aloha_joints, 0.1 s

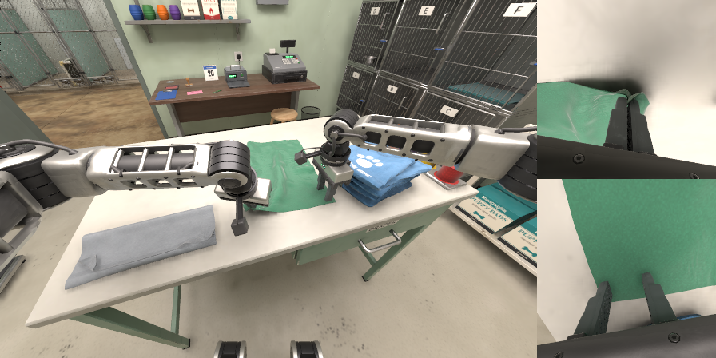R joints 85 36 -94 90 -96 85 -52, 487 -168 854, 1 -4 -100, 96 29 0, 37. L joints 79 29 -88 117 57 -86 77, 425 44 878, 38 -8 -92, 20 98 0, 2. Torso joints 367. Base. Head 0 43. Camera 123 0 1246, 73 0 -68, 0 -100 0
[1.372, 0.498, -1.540, 2.038, 0.993, -1.500, 1.343, 0.02, 1.480, 0.624, -1.632, 1.565, -1.676, 1.483, -0.914, 0.33, 0.367, 0.000, 0.000, 0.000, -0.001, 0.749]

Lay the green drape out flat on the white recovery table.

[1.372, 0.498, -1.540, 2.037, 0.994, -1.500, 1.343, 0.02, 1.481, 0.618, -1.636, 1.563, -1.681, 1.487, -0.910, 0.26, 0.367, 0.000, 0.000, 0.000, 0.000, 0.747]
